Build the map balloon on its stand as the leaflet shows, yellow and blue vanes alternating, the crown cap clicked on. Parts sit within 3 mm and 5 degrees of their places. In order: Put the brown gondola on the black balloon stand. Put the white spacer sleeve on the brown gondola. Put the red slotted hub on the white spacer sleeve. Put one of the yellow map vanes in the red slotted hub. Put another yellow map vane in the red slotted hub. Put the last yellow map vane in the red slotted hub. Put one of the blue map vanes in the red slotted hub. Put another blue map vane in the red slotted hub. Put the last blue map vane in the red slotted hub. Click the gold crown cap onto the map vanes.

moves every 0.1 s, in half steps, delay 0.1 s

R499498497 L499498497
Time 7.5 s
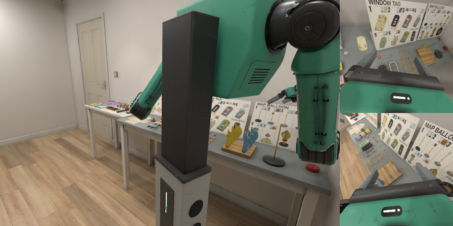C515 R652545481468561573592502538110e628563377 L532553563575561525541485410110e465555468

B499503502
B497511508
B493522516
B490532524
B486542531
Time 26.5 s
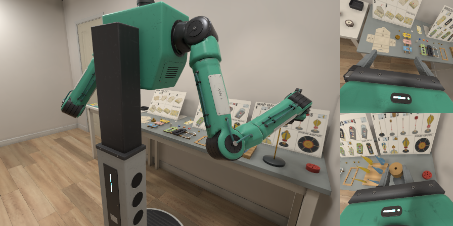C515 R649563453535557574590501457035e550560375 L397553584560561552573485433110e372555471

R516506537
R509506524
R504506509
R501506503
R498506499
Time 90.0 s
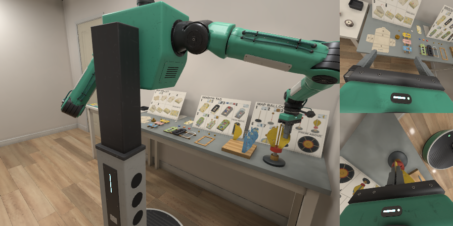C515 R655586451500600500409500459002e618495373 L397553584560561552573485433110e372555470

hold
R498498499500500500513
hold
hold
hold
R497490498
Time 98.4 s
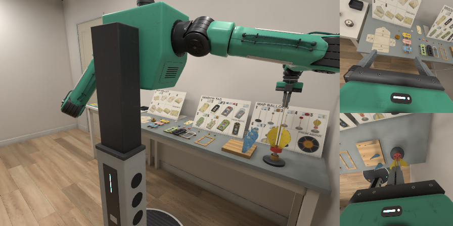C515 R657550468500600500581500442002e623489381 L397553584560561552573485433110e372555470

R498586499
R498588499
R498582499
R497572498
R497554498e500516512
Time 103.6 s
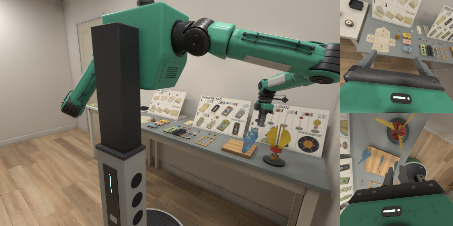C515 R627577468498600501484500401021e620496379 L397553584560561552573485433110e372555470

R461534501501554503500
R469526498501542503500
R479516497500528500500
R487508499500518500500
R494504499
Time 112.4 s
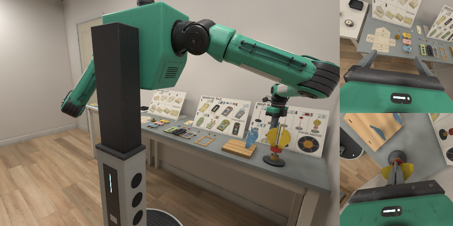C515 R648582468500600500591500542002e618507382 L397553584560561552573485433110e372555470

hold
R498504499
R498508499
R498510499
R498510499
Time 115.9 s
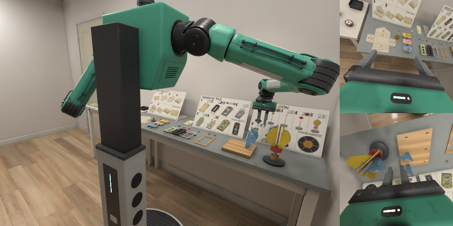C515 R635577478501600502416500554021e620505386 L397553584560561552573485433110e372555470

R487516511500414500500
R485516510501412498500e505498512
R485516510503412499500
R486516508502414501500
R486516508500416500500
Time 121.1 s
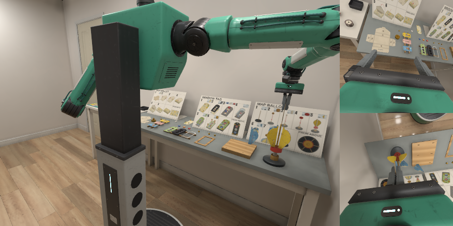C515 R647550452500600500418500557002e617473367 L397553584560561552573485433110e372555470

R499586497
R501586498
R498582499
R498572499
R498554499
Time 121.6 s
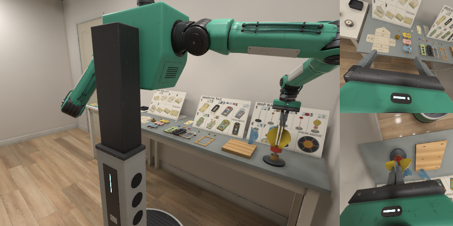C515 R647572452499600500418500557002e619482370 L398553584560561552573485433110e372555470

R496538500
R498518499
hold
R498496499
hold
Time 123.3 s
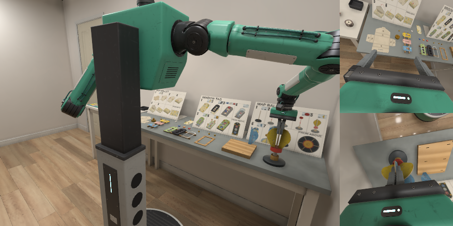C515 R646581452500600499419501559002e619488372 L397553584560561552573485433110e372555470

hold
R498502499
hold
R498504499
R498506499e502498504
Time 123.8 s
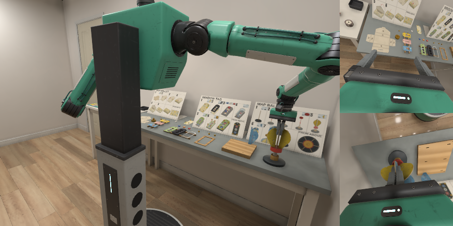C515 R646582453500600499419500559002e619489373 L397553584560561552573485433110e372555470

R497510498
R498508499
R497510498
R498510499
R498508499
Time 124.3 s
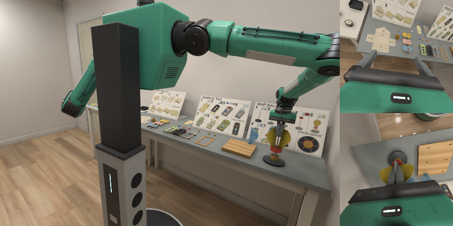C515 R646585453500600499419500559002e619489374 L397553584560561552573485433110e372555470

hold
hold
hold
R498498499500500500513
hold
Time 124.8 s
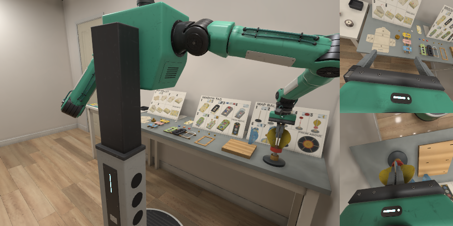C515 R646586453500600499419500559003e619490374 L397553584560561552573485433110e372555470

hold
hold
R498480499
R497448498
R497414501
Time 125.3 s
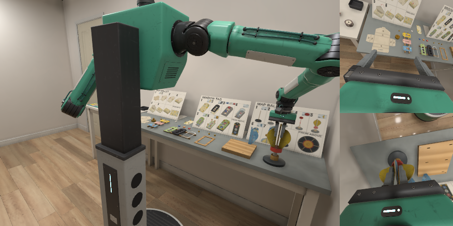C515 R646584453500600499419500559015e619490374 L398553584560561552573485433110e372555470

R494392510500498500500
R491406536500478500503
R487454571502442501500
R485506595502418501500
R487532599503410499500
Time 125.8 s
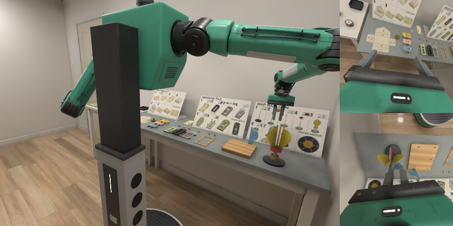C515 R644565463500600501406500535018e620486374 L397553584560561552573485433110e372555470

R486544593503408499500
R485548586503408499500
R485550579503410499503e503556575
R487552575504414500500e502544573
R489546567504426500500
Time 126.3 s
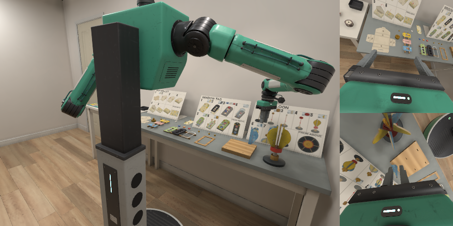C515 R641578486498600502411499455021e622506394 L397553584560561552573485433110e372555470

R490540554503440499500
R493528537503456499500
R494516522503470499500
R497506510500484500500
R496502502500494500500
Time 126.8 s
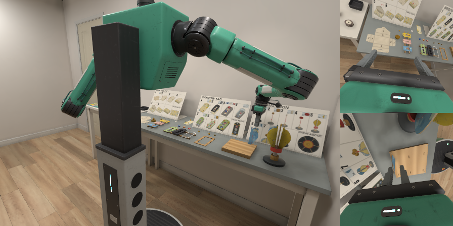C515 R639586498496600503439500421021e622513407 L397553584560561552573485433110e372555470

hold
hold
hold
R507516508
R512538516
R508560514
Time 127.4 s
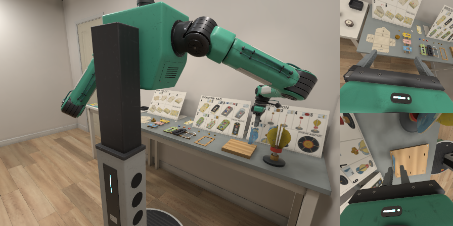C515 R640588499496600503439500420021e622514408 L397553584560561552573485433110e372555470

R503570506
R497560501
R497542498
R497520501
R498506499
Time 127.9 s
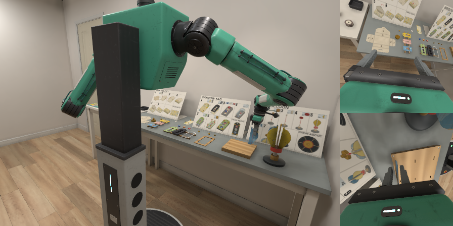C515 R641603501496600502440499420021e619521414 L397553584560561552573485433110e372555470

hold
R499498497500500500479
hold
hold
hold
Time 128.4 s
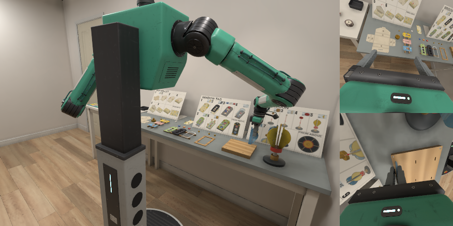C515 R641604501496600503440500420002e618521414 L397553584560561552573485433110e372555470

hold
hold
R499474497
R502450492501498498500
R510426478501492498500
R515414462498484499500
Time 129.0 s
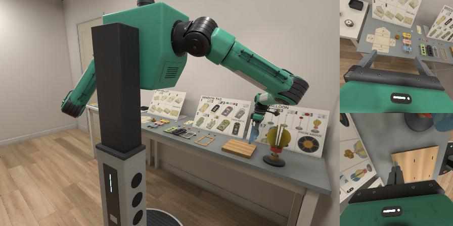C515 R641598500497600503440500420002e619519412 L397553584560561552573485433110e372555470

R521406452498480499500
R520408449498478499500
R523406448498478499500
R522406450498478499500
R520408449500478500500
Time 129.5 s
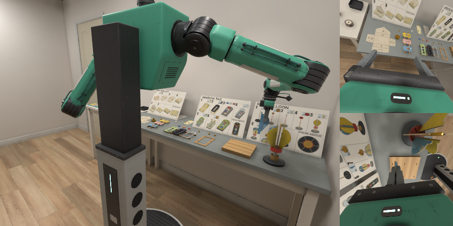C515 R647574488498600501456500410002e624506399 L397553584560561552573485433110e372555470

R521406447498476499500
R522408446498478499500
R525410445499478497500
R525430436501478498500
R529450429500480500500
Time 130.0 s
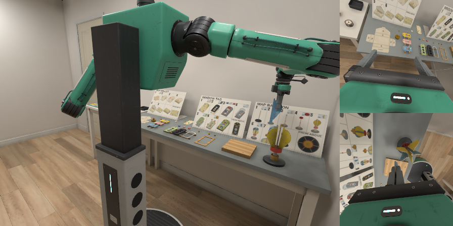C515 R654550474499600501476500403002e624492387 L397553584560561552573485433110e372555470

R530476432498484499500
R525494440498486499500
R516500461500490500500
R509498475501494498500
R502498488
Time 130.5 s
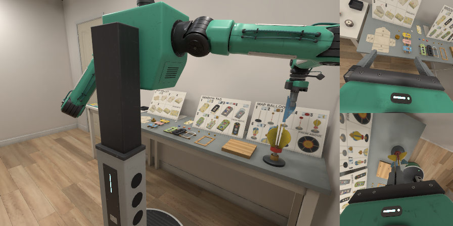C515 R661546460499600500489500401002e622482376 L398553584560561552573485433110e372555470

hold
R498498499
hold
R498500499
R497516501
R498536503
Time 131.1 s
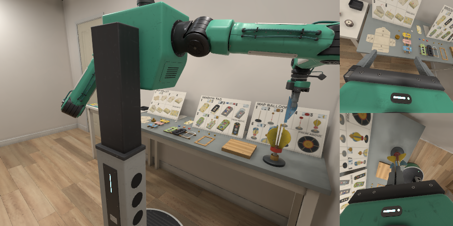C515 R661547459500600501489501401002e621481375 L398553584560561552573485433110e372555470

R500558504
R501574503
R499584502e505524519
R498586499
R498580499
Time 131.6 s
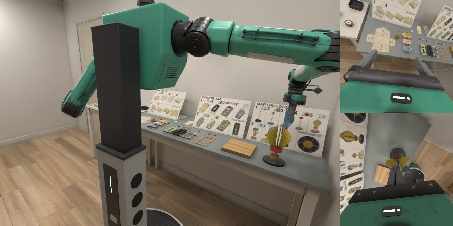C515 R661565460500600500489500401002e622487378 L398553584560561552573485433110e372555470

R497574498500500500500
R498554499
R498538499
R498516499
hold
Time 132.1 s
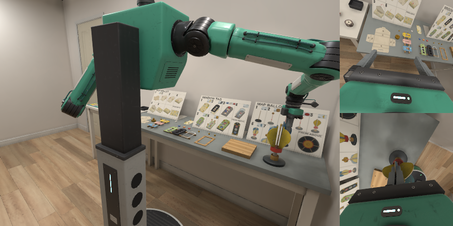C515 R661581459500600500489500401002e622493381 L398553584560561552573485433110e372555470

hold
R498498499
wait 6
R497498498
R493500496
R494502494
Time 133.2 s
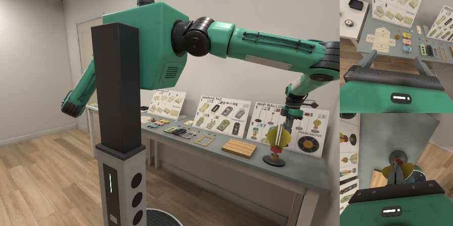C515 R661581459500600500489500401002e622493381 L397553584560561552573485433110e372555470

R496502495
R498502499
R498502499
R498502499
hold
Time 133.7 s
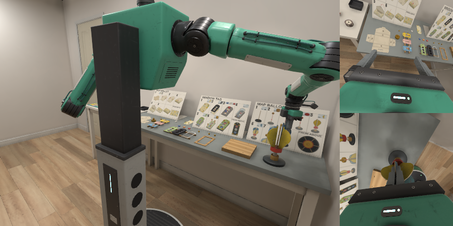C515 R661582459500600500489500401002e622494381 L397553584560561552573485433110e372555470

R498502499
R498506499
R497510501
R497510501
R498510499
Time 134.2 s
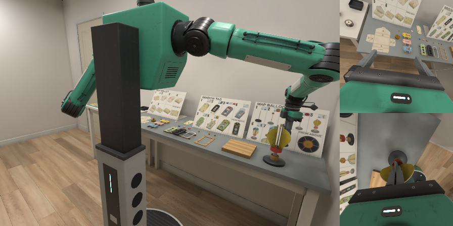C515 R661584459500600500489500401002e622494382 L397553584560561552573485433110e372555470

R498508499
R498506499
hold
hold
R498498499500500500513
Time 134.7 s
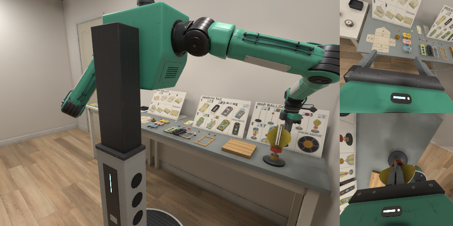C515 R661586459500600500489500401002e622496382 L397553584560561552573485433110e372555470

hold
hold
R498476499
R497446498
R495412501
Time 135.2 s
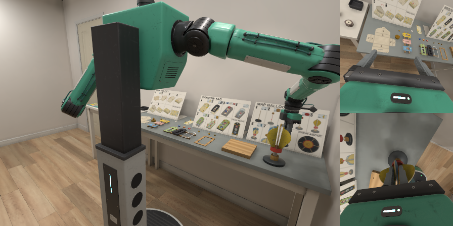C515 R661585459500600500489500401015e622495382 L398553584560561552573485433110e372555470

R487390506500500500504
R464410528499488493500
R432466558500472484504
R409508582498462478500
R407518587499458477504
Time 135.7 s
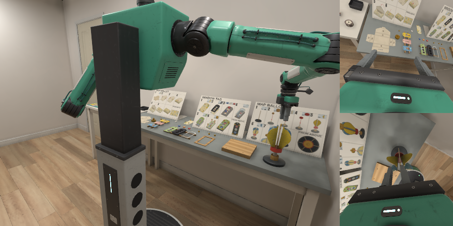C515 R654566465506600501499501400023e622489379 L397553584560561552573485433110e372555470

R407520587503458474500e506542545
R405520586507458476504
R405518586508458477500
R407518587510458478504
R407518587511458476500
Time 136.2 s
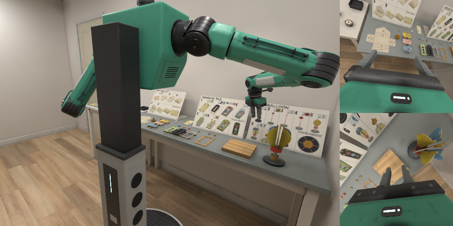C515 R629571488526596510536500407031e623501392 L397553584560561552573485433110e372555470

R403520590513456477503
R403518590514458480500
R402518591517458482500
R403516590519458483500
R400518590519456483500
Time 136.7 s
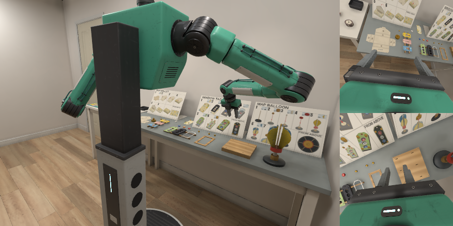C515 R604576512535588533569500427038e620517409 L397553584560561552573485433110e372555470

R400518590521458484500
R398516589521458487500
R400516586522458490500
R407514583523460492500
R419514569520466493500
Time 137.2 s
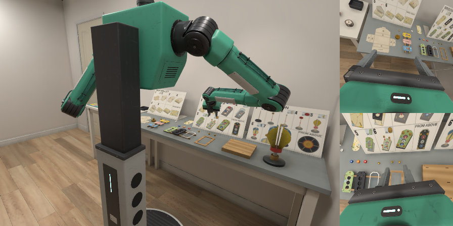C515 R577581536528575561591500459038e612530425 L397553584560561552573485433110e372555470

R434510555516472496500
R453508538513480498500
R470504524508486498500
R485502510
R494498503502498501500
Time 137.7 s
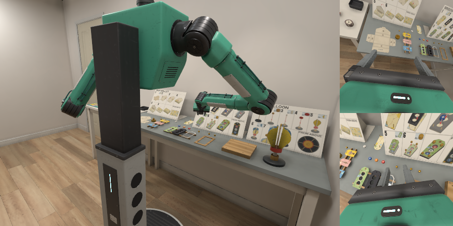C515 R561584550515565575598500480038e607535434 L397553584560561552573485433110e372555470

hold
R502498497
hold
hold
hold
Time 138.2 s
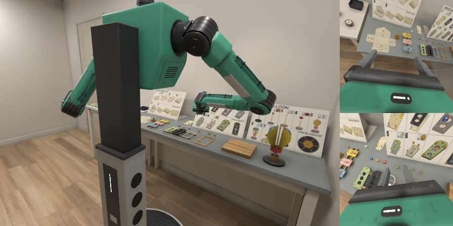C515 R561584550514564575598500481038e607535434 L397553584560561552573485433110e372555470

R502500497
hold
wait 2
B500502500
B501508500
B501517500
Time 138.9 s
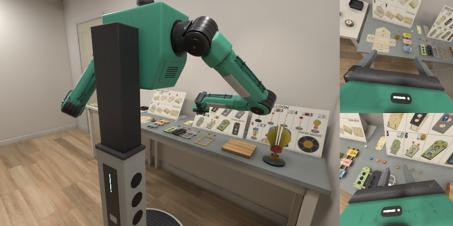C515 R561584550514564575598500481038e607535434 L397553584560561552573485433110e372555470

B502526500
B503534500
B503543500
B503550500
B504555500
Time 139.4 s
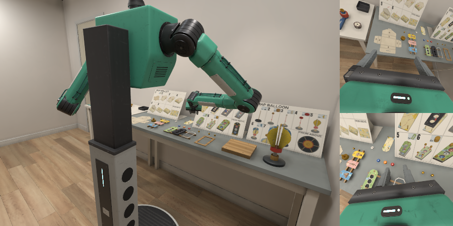C515 R547584561514564575598500481038e595535443 L384553595559561552573486433110e360555479

B505560501
B505566501
B505568500
B505571500
B505572500
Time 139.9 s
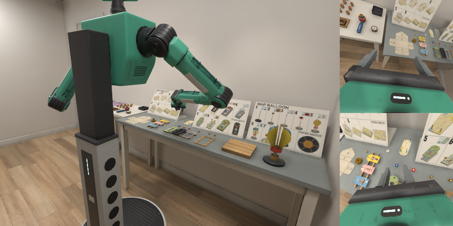C515 R520584581514564575598500481038e569535463 L356553615560561552573485433110e334555499

B506573500
B506571501
B505571501
R501498498 B505567500
B505563500
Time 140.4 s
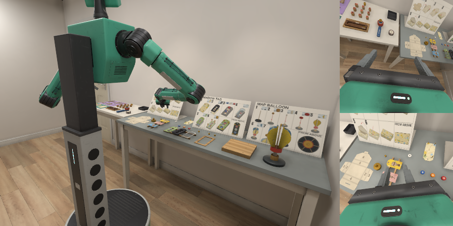C515 R490584605514565575598500482038e539535486 L326553638559561552573485433110e304555522

B504557500
B503551500
B503544500
B503538501
B503529500
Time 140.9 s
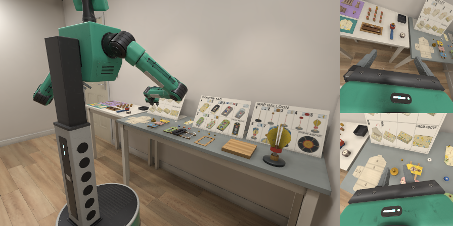C515 R467584621514564575598500482038e515535504 L303553655560561552573485433110e281555539

B502521500
B501512500
hold
hold
hold
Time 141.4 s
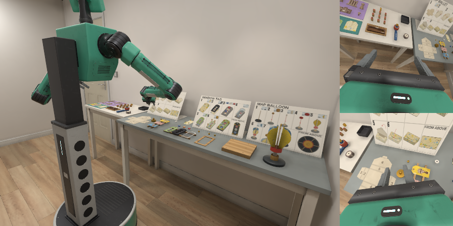C515 R461584626514564575598500482038e508535510 L297553659560561552573485433110e273555545

hold
hold
hold
hold
hold
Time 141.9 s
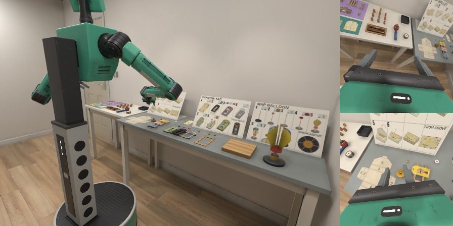C515 R461584626514564575598500482038e508535510 L297553659559561552573485434110e273555545

R504524498
R504550500
R503574502
R506582501
R507578499
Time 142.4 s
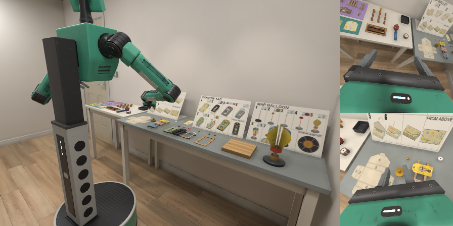C515 R462595627514564575598500482038e505538509 L298553659559561552573485434110e273555545

R505562499
R503540499
R501524498
R501510498
hold
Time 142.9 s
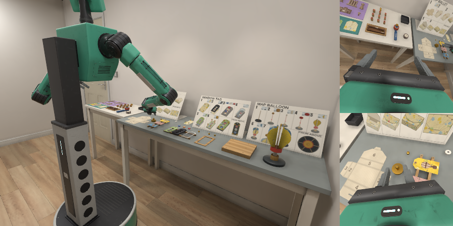C515 R463608627514564575598500482038e500543509 L298553659559561552573485434110e273555545

hold
hold
R502512508
R505528519
R507540527
R506544529
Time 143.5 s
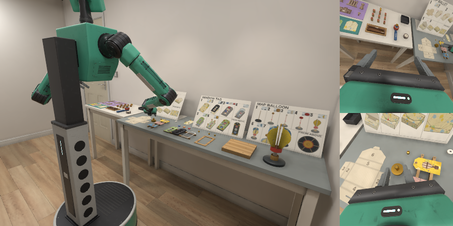C515 R464611629514564575598500482038e499544511 L298553659559561552573485434110e273555545

R506540522
R502528513
R501514503
R501504498
hold
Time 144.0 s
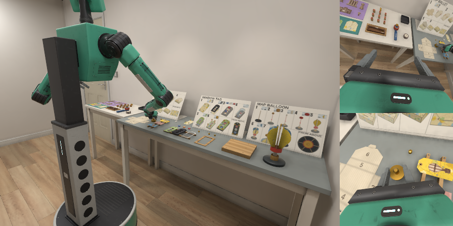C515 R465620635514564575598500482038e494547516 L298553659559561552573485434110e273555545

R501498498500500500462
hold
hold
hold
hold
